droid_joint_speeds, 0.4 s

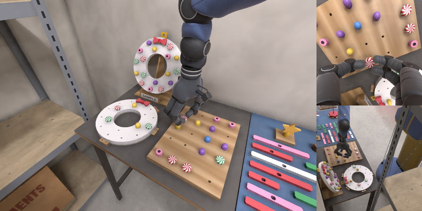R joints 101 20 -119 96 -63 7 19, 775 -44 875, 0 1 -100, -83 55 1, 15, tips 0 -20 158, 15 18 160, -15 17 160. Torso joints 729. Base. Camera 366 -138 1263, 70 34 -62, 43 -90 -1

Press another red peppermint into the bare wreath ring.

[-0.04, -0.35, 0.05, -0.34, -0.02, 0.14, -0.03, 1.00, 0.000, 0.005, -0.002, 0.000, -0.001, -0.002, 0.000, -0.002, -0.001, -0.004, 0.000, 0.000, 0.000]
